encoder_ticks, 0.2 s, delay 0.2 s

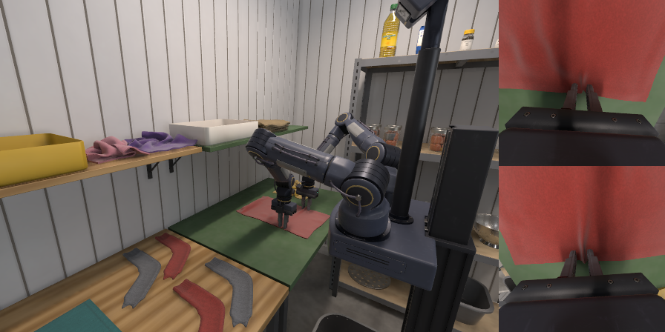R joints 40 57 29 112 -86 42 -32, 402 -263 15, 0 0 -100, 100 -6 0, 20. L joints -1 76 30 96 -78 50 -10, 416 -17 16, 0 0 -100, -100 6 0, 17. Torso joints 590. Base. Camera -39 904 585, 56 -79 -27, -82 -58 1
2501,2701,2378,3317,1074,2528,1686,20,2036,2916,2391,3146,1158,2618,1936,17,590,0,0,2048

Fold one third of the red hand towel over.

2496,2705,2373,3317,1064,2528,1698,10,2036,2921,2388,3144,1155,2616,1937,10,590,0,0,2048
